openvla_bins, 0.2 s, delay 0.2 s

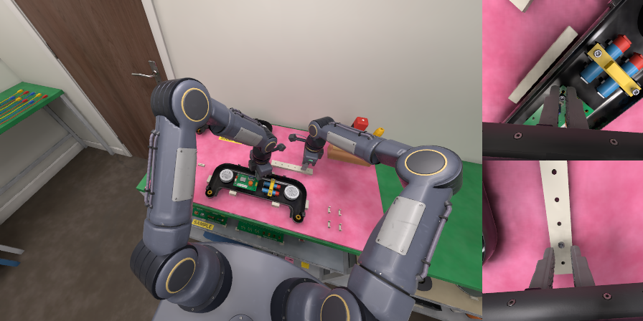R 283 21 816, 0 61 79, 28 -76 58, 20. L 75 66 781, 0 61 80, 35 75 -57, 8. Base. Camera 716, 0 -61 -80

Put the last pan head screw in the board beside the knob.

128 127 128 128 128 128 46 128 128 128 128 128 128 16 128 128 128
